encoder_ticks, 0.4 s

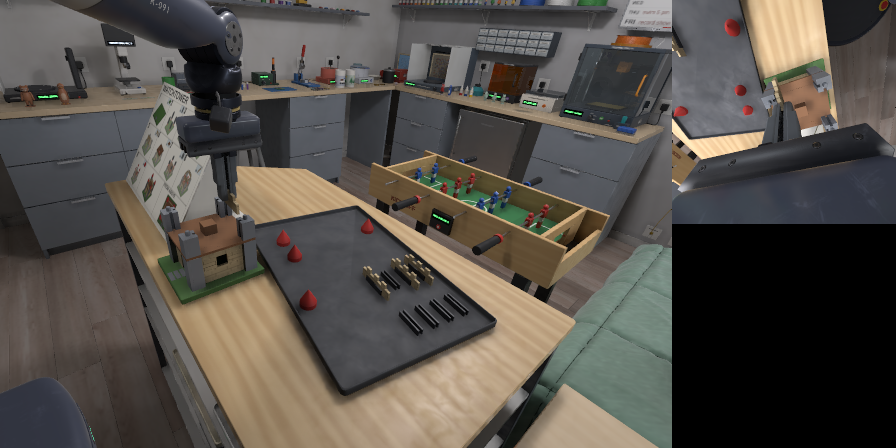R joints -33 26 82 0 72 -55, 435 243 181, 0 0 -100, -100 4 0, 3. Torso joints 444. Base. Camera 238 -267 429, 56 66 -50, 78 -62 6
1673,2349,2978,2046,2862,1426,3,444,0,0,2048

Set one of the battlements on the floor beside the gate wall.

1550,2325,3034,2046,2834,1523,0,444,0,0,2048
